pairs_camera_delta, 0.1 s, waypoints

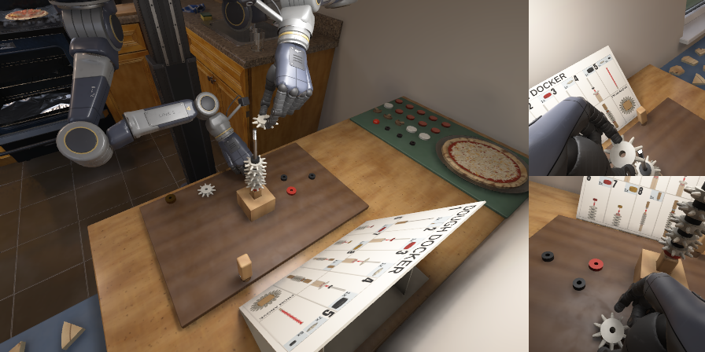R -34 -26 766, 35 51 79, 44 66 -61, 31, tips 15 15 124, 15 78 126, 7 43 74, -10 40 66, -21 39 60. L 5 -121 487, -38 70 60, -25 -71 66, 18, tips 16 -22 125, 15 -65 126, 7 -45 63, -10 -43 56, -22 -42 51. Base. Camera 584, 2 -69 -72

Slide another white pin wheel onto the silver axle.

R: position x=+0 y=+0 z=-1 grip=+1 thumb thumb_x=+0 thumb_y=+0 thumb_z=+0 index index_x=+0 index_y=+0 index_z=+0 middle middle_x=+0 middle_y=+0 middle_z=+0 ring ring_x=-1 ring_y=+0 ring_z=+0 little little_x=+0 little_y=+0 little_z=+0 | L: position x=-22 y=+7 z=-2 rotation rx=-0.1 ry=+0.1 rz=+0.0 grip=-15 thumb thumb_x=+1 thumb_y=-14 thumb_z=-3 index index_x=+2 index_y=+13 index_z=-4 middle middle_x=+0 middle_y=+1 middle_z=+1 ring ring_x=+0 ring_y=+0 ring_z=+0 little little_x=+1 little_y=+1 little_z=+1 | base forward=+0 left=+0 turn_left=+0.0
